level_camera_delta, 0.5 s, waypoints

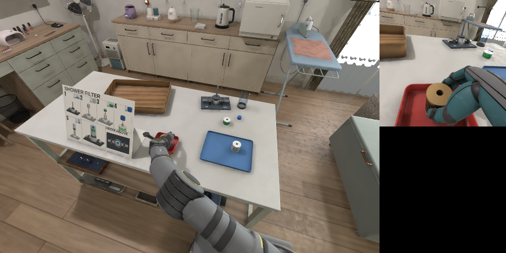R -134 703 543, -40 82 42, 73 0 68, 36, tips 12 16 104, 17 65 105, 4 65 105. Base. Head 16 48. Camera 1555, 0 74 67, 100 0 0

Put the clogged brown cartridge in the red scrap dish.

R500517500501501500485t502511498i500493499m500496499 B500500500
